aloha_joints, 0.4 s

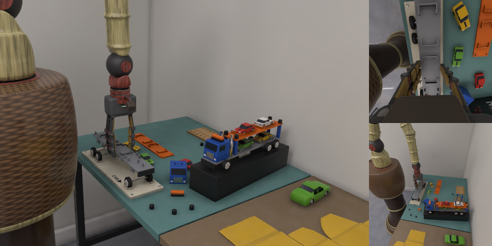R joints 8 13 65 99 1 2 -86, 371 -49 83, 1 0 -100, 97 -24 1, 55. Torso joints 398. Base. Camera -354 -944 573, 72 62 -33, 66 -75 4
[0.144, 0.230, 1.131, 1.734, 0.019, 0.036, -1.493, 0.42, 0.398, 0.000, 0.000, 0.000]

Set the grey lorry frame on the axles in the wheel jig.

[0.155, 0.247, 1.139, 1.741, -0.047, 0.004, -1.452, 0.35, 0.398, 0.000, 0.000, 0.000]
